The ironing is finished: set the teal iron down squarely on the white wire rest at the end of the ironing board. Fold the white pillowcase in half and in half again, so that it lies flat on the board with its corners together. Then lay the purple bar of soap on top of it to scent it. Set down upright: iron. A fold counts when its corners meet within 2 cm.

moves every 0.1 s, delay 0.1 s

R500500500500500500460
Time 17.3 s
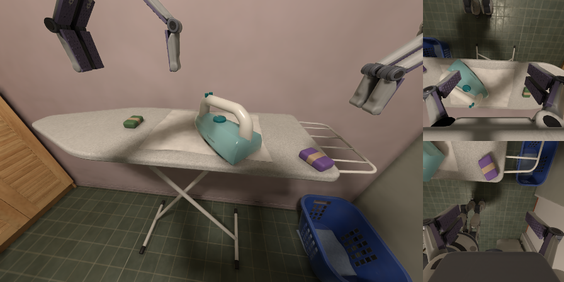C536 R571522299500600500600500492120e602493246 L468510309500600500400500508120e422481268

R498500502500499500460 L500501502500502500500
R494500504501498500460 L499504504500504500500
R490500507501497500500 L498508508500508500500
R487500509501496501500 L497510511500512500500
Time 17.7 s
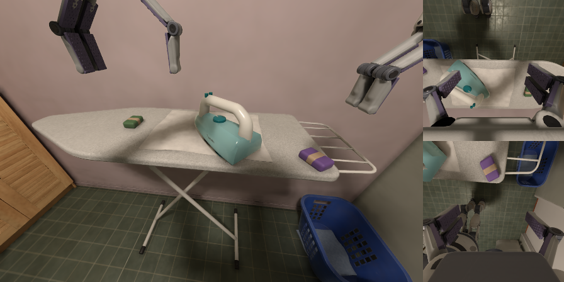C536 R570522300500600501600500494119e601493247 L467511310500600500401500512120e422481269

R485499511502495501460 L497513514500515500500
R482499512503494501465 L496515516500517500500
R477499515503493501500 L495516517500519500500
R473500519503491501500 L495516518501520500500
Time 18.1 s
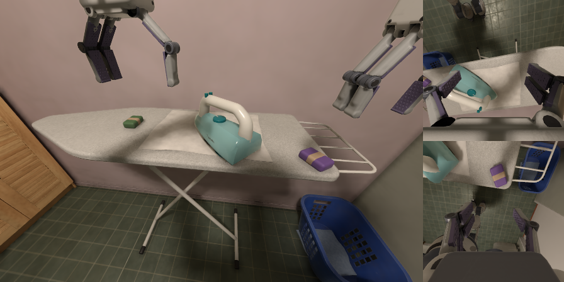C536 R563522305499600503600501502079e598491250 L466517316500600500406500534120e422485272

R471499521504490501500 L496516518501520500500
R469499521504490501500 L496516517500520500500
R468499522504489502500e479499519 L496516517500520500500e499513512
R468499523504489502500e479501519 L496515516501520500500e499513512
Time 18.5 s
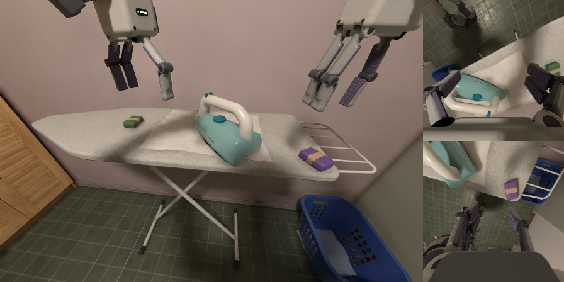C536 R551521314497600507599502516058e589489257 L464523324500600499420500560120e421489277

R468499523505489502500e477501518 L496515516501520500500
R467499522505489501500e476501516 L496515516500519500500
R467499523505489501500 L496516517500519500500
R468499523505489502500 L496515517501520500500
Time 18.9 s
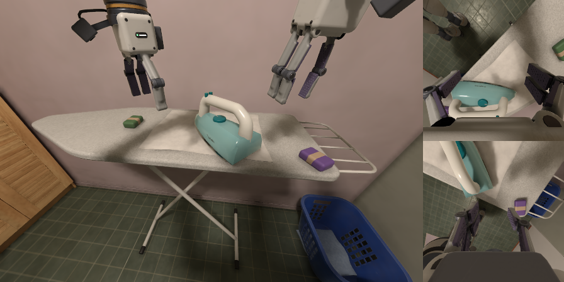C536 R537521323494599512595502532058e579489265 L463530331500600499441501581120e422494282

R468500523504489502500 L496516516501520500500
R468499522504490501500 L496515516501520500500
R468499522505490501500 L496516517500520500500
R470499521505490502500 L495516518500519500500
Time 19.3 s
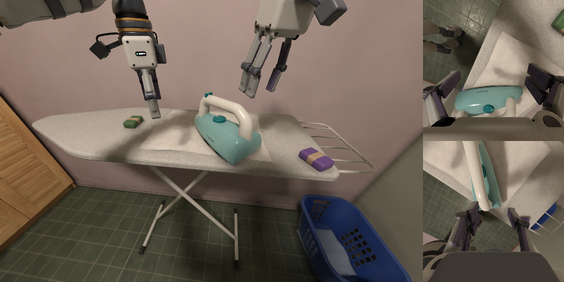C536 R524520332490598516589502546058e566490272 L461536338500600500467500594120e423499285

R474499519504491502500 L496516518501519500500
R478499516503492501500 L496516518501520500500
R481499513503494500500 L496515516501518501500
R484499512503495501500 L497514514501516501500
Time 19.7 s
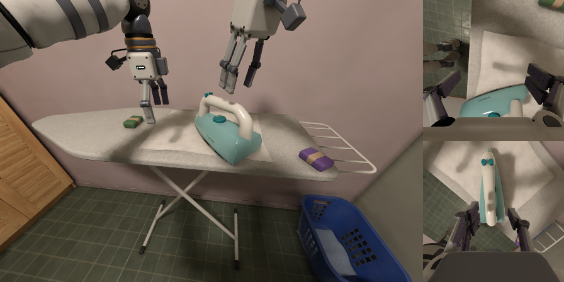C536 R513520340486597518582501557058e552493276 L459543345500600499495501600120e426503289

R488499510503496501500 L498510511501512500500
R491500507502497500500 L498507508500508500500
R494500504 L499504505500505500500
hold
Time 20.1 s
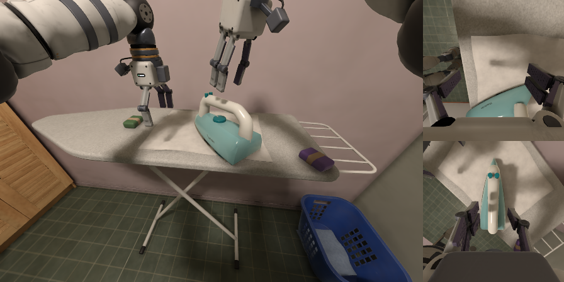C536 R508520343484597520579500562058e542496277 L458547349500600499511501599120e428506291

L500500500501500500500
hold
hold
R499505502501500501500
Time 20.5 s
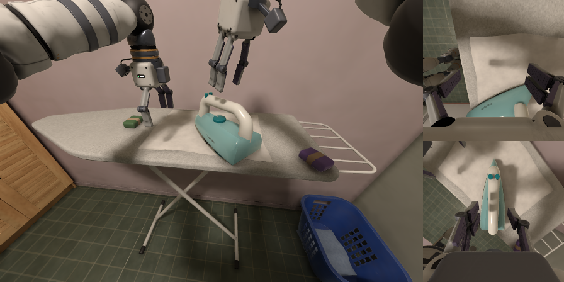C536 R508520343484597520579500561058e540497277 L458547349500600500512500599120e428507291

R498511504
R498516504502500502500
R497518504502500502500
R497519504502501502500e521504503
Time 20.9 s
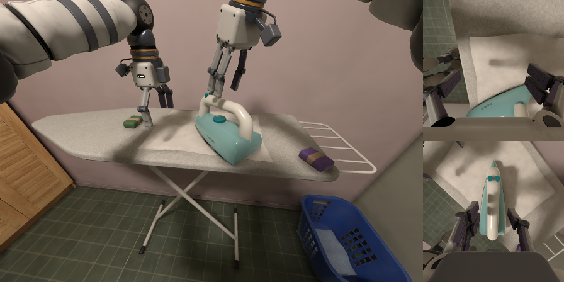C536 R507525345483596522579500561058e546497278 L458548349500600500512500599120e428506291

R497519504502501502500e519507504
R496519504503500502500
R497519505503500502500
R498516504
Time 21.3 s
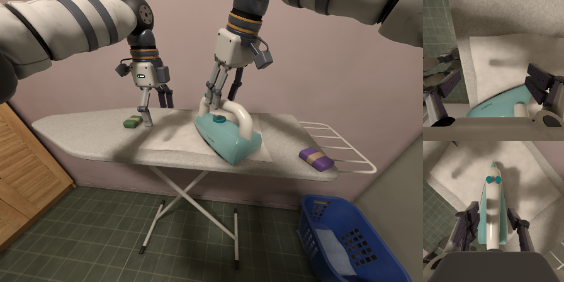C536 R506533347481595526579499561058e554498279 L458547349500600500512500599120e428506291

R498513503501500502500
R498507501
hold
hold
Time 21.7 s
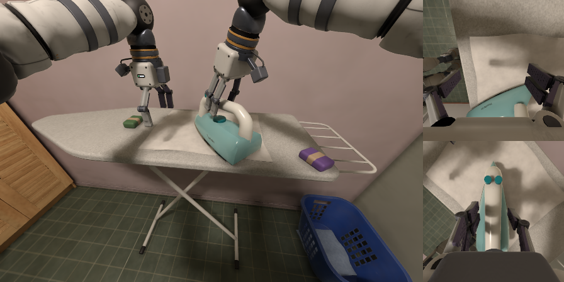C536 R505538348479594527580500561058e557500280 L458547349500600500512500599120e428506291

hold
hold
R501500501500500500460
R500500500500500500460
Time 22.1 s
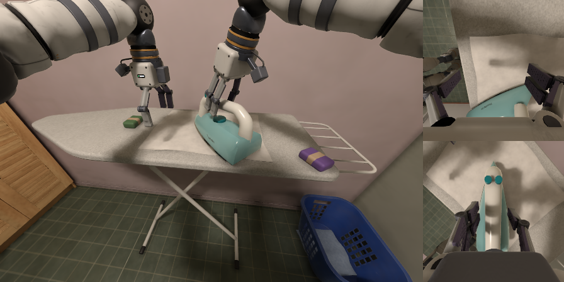C536 R505538348479594527579500561058e557500280 L458547349500600500512500599120e428506291

R500500500500500500460
R500500500500500500460
R500500500500500500460
hold
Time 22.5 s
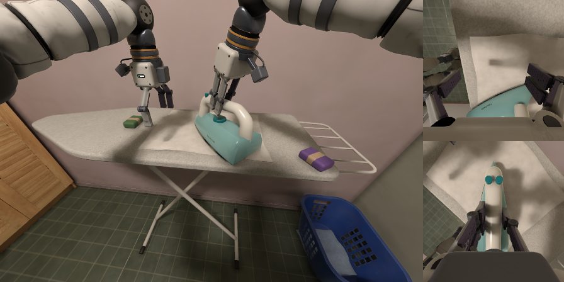C536 R505538348479594528579500561028e557500280 L458547349500600500512500599120e428506291

hold
hold
hold
hold
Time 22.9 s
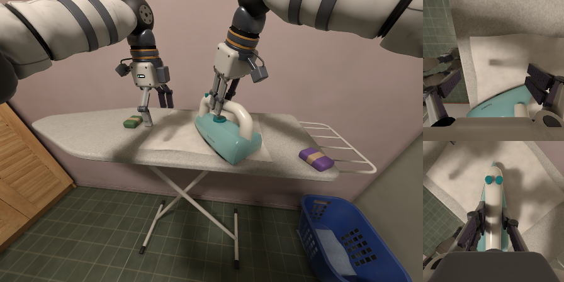C536 R505538348479594528579500561028e557500280 L458547349500600500512500599120e428506291

R501494500
R502488500
R504479500500501500500
R503472499
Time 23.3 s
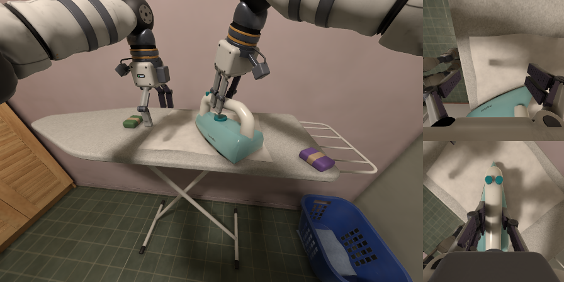C536 R506536348479594526579501561028e556500280 L458547349500600500512500599120e428506291

R503472498
R502479499
R502488499
R501494499 L500500500
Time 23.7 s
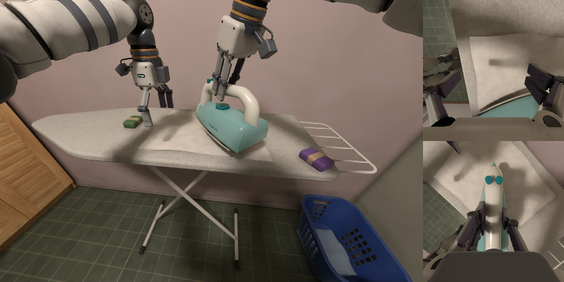C536 R507527347479594527580500560028e552497278 L458547349500600500512500599120e428506291

hold
hold
R500497499500500500500
hold
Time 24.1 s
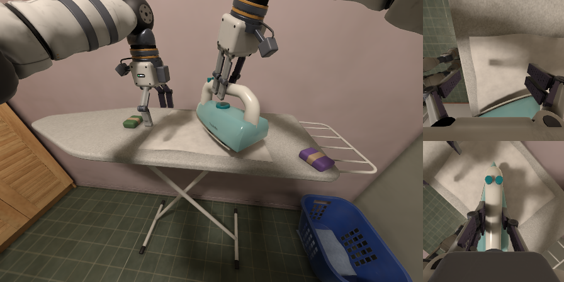C536 R507527347479594527580500560028e552497278 L458547350500600500512500599120e428506291

hold
R506496499501502500500
R514496499501504500500
R524496499500506500500
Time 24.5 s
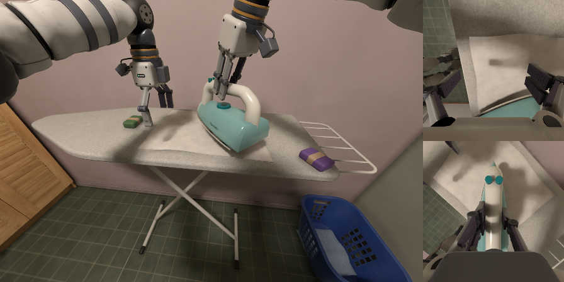C536 R508527348480594528581499558028e553497278 L458547350500600500512500599120e429506291

R531496498499508500500
R540495498500512500500e531498494
R548495498500514500500e535499492
R554495498500515501500e535498489
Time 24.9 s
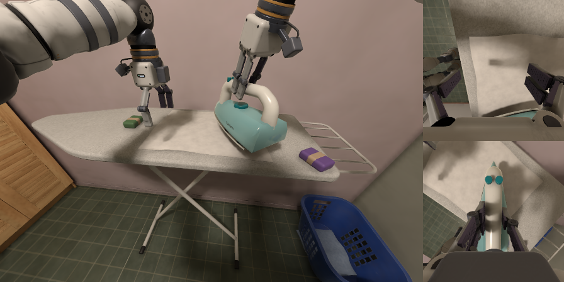C536 R522527347485594531589499546028e563495276 L458547350500600500512500599120e428507291

R555496498500516501500
R556495498500517500500
R557494498500517500500
R557495497500516500500
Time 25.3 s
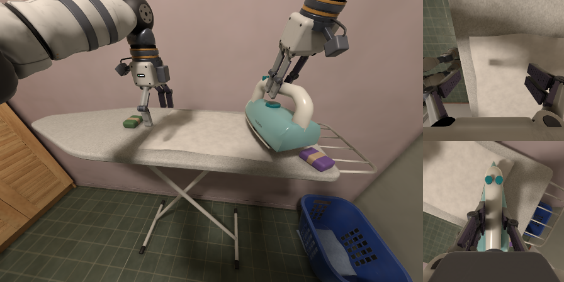C536 R546526347492594533597500524028e577495271 L458547349500600500512500599120e428506291

R556496498500516500500
R556495498500516500500e519504492
R554495498500516500500
R553497499501513500500
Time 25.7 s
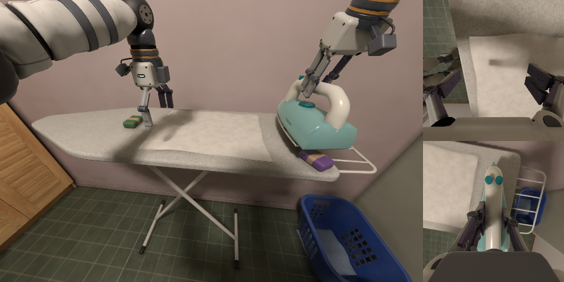C536 R569526347500594534600500500028e586496267 L458548350500600500512500599120e428507291

R550498499501509500500
R547499500501505499500
R544501500500503499500
R539505501
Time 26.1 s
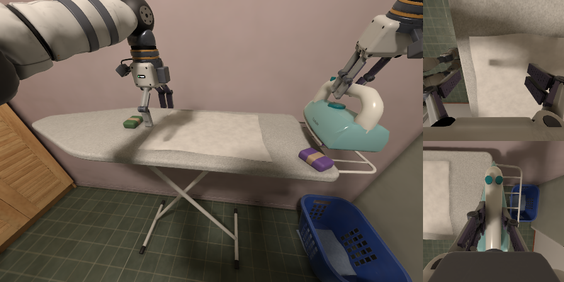C536 R591527347504594534599500489028e591498265 L458548350500600500512500599120e428507291

R534509501
R523515501
R511519500e513513497
R503520500e512512496
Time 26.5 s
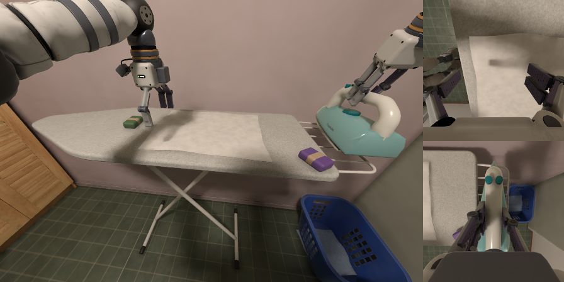C536 R603534347505594534599500488028e595502264 L458548350500600500512500599120e428507291

R500517499
R499512499
R499509498
hold
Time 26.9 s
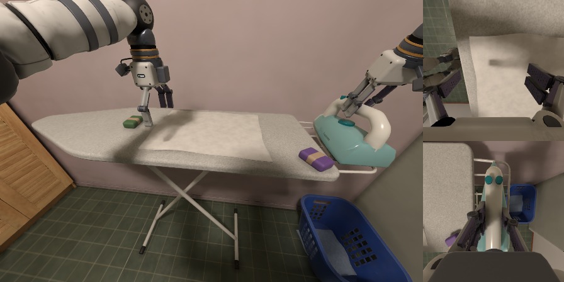C536 R604542347504594534599500488028e599506263 L458547350500600500512500599120e428506291

R499498498
hold
hold
R500498499
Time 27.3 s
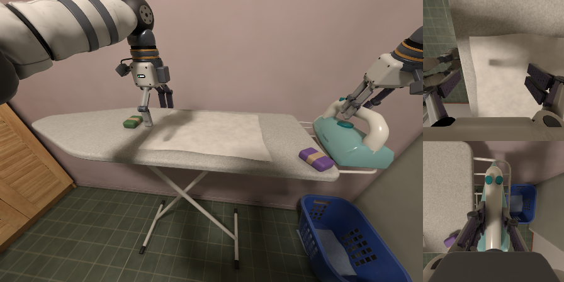C536 R604543347505594534599499488028e600506263 L458548350500600500512500599120e428507291

R500500499
hold
hold
hold
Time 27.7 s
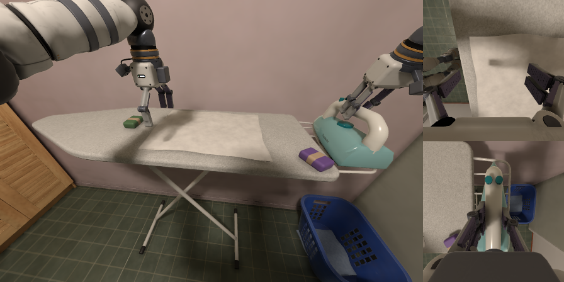C536 R604543347505594534599499488028e600506263 L458548350500600500512500599120e428507291

R500500499
hold
R500496499
hold
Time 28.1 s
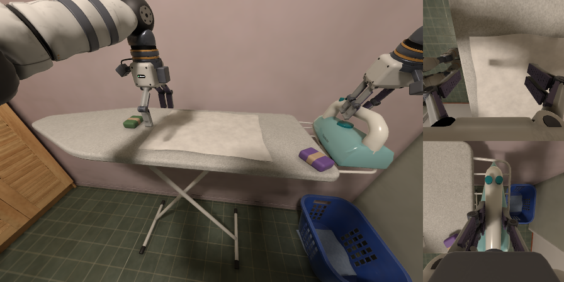C536 R604543347505594534599499488028e600506263 L458548350500600500512500599120e428507291

R500497499500500500500
hold
hold
hold
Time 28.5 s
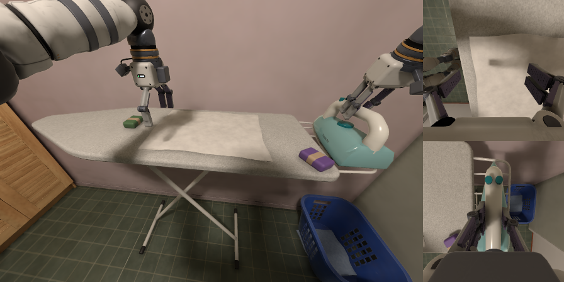C536 R604543347505594534599499488028e600506262 L458547350500600500512500599120e428506291

R500496499
hold
hold
hold
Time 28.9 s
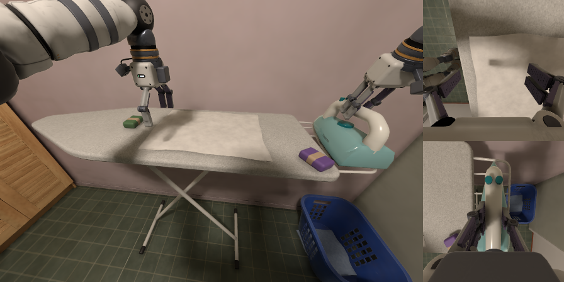C536 R604542347505594534599500488028e600506262 L458547350500600500512500599120e428506291

R499496499500500500500
hold
hold
hold
